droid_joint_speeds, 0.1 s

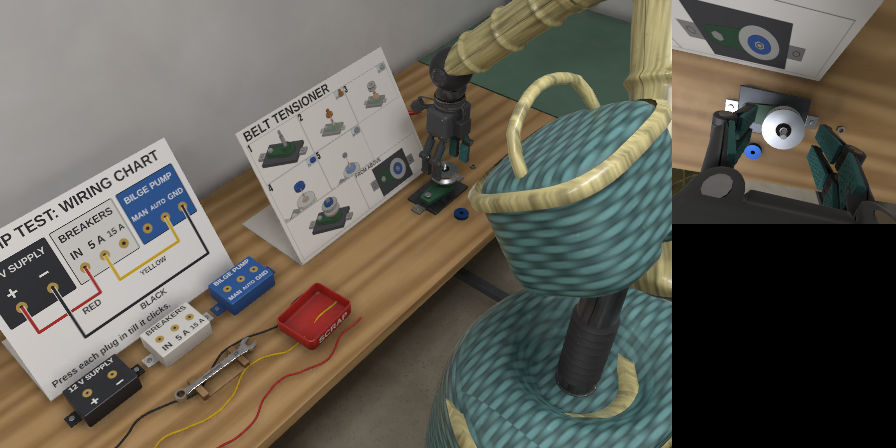R joints 152 29 -4 109 -35 -44 6, 667 -449 930, 0 0 -100, 4 -100 0, 76. Torso joints 557. Base. Camera -140 439 1874, 59 -43 -69, -63 -78 -6

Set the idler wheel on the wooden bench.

[-0.11, -0.01, 0.01, -0.01, -0.01, 0.10, 0.01, 0.32, 0.001, 0.000, 0.000, 0.00]
